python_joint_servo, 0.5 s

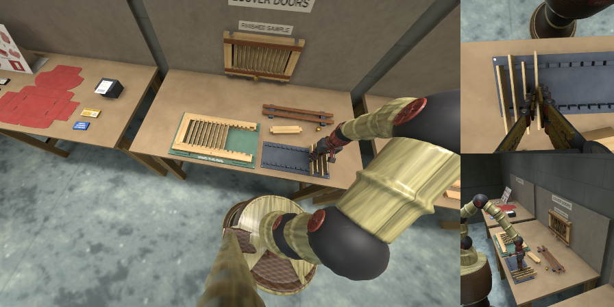R joints 26 2 44 102 0 32 -26, 442 -197 48, 0 0 -100, 0 100 0, 5. Torso joints 267. Base. Head 11 66. Camera 35 200 847, 40 8 -91, 19 -98 0
arm.servo_j([0.449, 0.043, 0.768, 1.778, 0.003, 0.553, -0.454])
arm.gripper.move(0.005)
torso.move(0.267)
base.move(0.000, 0.000, 0.000)
head.move(0.187, 1.150)

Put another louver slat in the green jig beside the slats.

arm.servo_j([0.384, -0.037, 0.712, 1.820, 0.175, 0.693, -0.522])
arm.gripper.move(0.000)
